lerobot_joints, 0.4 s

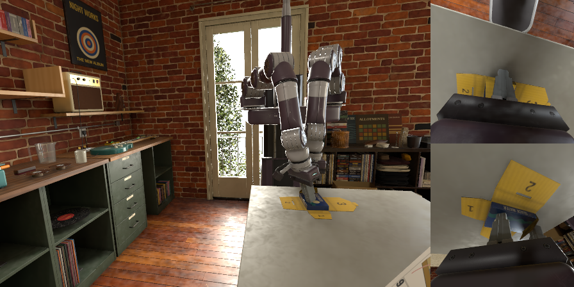R joints -10 82 -12 90 40 31 -144, 463 -42 894, -14 31 -94, -89 -45 -1, 0. L joints -31 49 45 73 19 16 9, 364 -17 887, -7 -6 -100, 6 100 -6, 0. Torso joints 884. Base. Camera 1190 -309 1211, -98 -7 -16, -7 100 -4
{"right_j1.pos": -10.3, "right_j2.pos": 82.2, "right_j3.pos": -11.7, "right_j4.pos": 90.3, "right_j5.pos": 40.3, "right_j6.pos": 30.6, "right_j7.pos": -143.8, "right_grip.pos": 0, "left_j1.pos": -31.1, "left_j2.pos": 49.3, "left_j3.pos": 44.6, "left_j4.pos": 72.7, "left_j5.pos": 18.6, "left_j6.pos": 16.0, "left_j7.pos": 9.2, "left_grip.pos": 0, "t1.pos": 883.8, "forward.pos": 0.0, "left.pos": 0.0, "turn_left.pos": 0.0}

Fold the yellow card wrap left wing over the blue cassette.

{"right_j1.pos": -10.3, "right_j2.pos": 82.8, "right_j3.pos": -11.5, "right_j4.pos": 90.0, "right_j5.pos": 40.3, "right_j6.pos": 30.6, "right_j7.pos": -143.8, "right_grip.pos": 0, "left_j1.pos": -22.4, "left_j2.pos": 35.4, "left_j3.pos": 71.0, "left_j4.pos": 56.8, "left_j5.pos": 54.8, "left_j6.pos": 21.1, "left_j7.pos": -33.4, "left_grip.pos": 0, "t1.pos": 883.3, "forward.pos": 0.0, "left.pos": 0.0, "turn_left.pos": 0.0}
